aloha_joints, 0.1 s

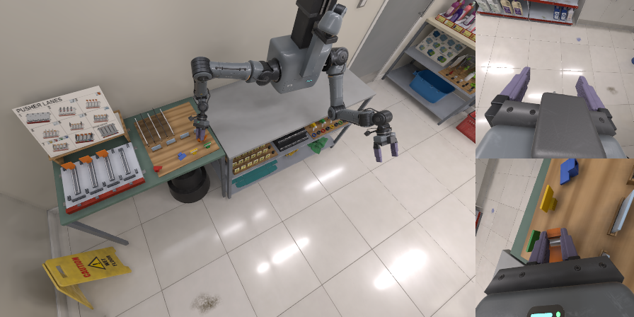R joints 3 110 -119 114 64 -14 -52, 70 -652 910, 57 -34 -75, -73 -62 -27, 25. L joints 33 2 -9 105 21 -86 -11, 674 219 1147, 78 0 -62, 0 -100 0, 94. Torso joints 457. Base. Camera 911 -749 2075, -45 21 -87, 35 94 4
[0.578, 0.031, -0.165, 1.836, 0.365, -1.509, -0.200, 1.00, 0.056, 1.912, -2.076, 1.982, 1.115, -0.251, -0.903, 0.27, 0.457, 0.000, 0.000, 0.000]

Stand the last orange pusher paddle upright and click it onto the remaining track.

[0.578, 0.031, -0.165, 1.836, 0.365, -1.509, -0.200, 1.00, 0.051, 1.931, -2.074, 1.961, 1.092, -0.156, -0.732, 0.00, 0.457, 0.000, 0.000, 0.000]
